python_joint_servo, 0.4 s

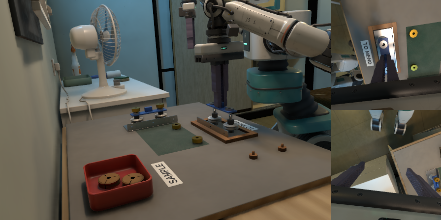R joints 131 10 -94 84 -50 97 -104, 372 8 254, 0 0 -100, 0 100 0, 128. L joints -43 79 69 128 99 -115 -30, 271 429 97, 1 0 -100, 87 50 1, 7. Torso joints 216. Base. Camera 295 1189 273, 17 -95 -24, -98 -16 -8
right.servo_j([2.288, 0.175, -1.640, 1.475, -0.873, 1.694, -1.823])
right.gripper.move(0.128)
left.servo_j([-0.750, 1.377, 1.205, 2.231, 1.734, -2.004, -0.518])
left.gripper.move(0.007)
torso.move(0.216)
base.move(0.000, 0.000, 0.000)

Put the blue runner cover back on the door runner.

right.servo_j([2.287, 0.176, -1.640, 1.476, -0.873, 1.693, -1.823])
left.servo_j([-0.751, 1.351, 1.179, 2.251, 1.716, -1.991, -0.529])
left.gripper.move(0.000)
